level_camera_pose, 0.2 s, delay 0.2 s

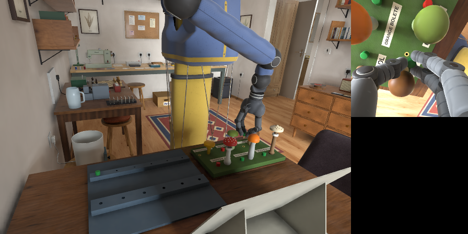R 354 432 929, -7 99 10, -64 -12 76, 4, tips 0 -14 176, 15 12 178, -15 13 178. Base. Camera 1293, 1 36 93, 100 -3 0
R588608482493599510436488576004t500500500i500500500m500500500 B500500500

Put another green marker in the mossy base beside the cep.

R590618483494599509436489576000t500507497i500496499m500492497
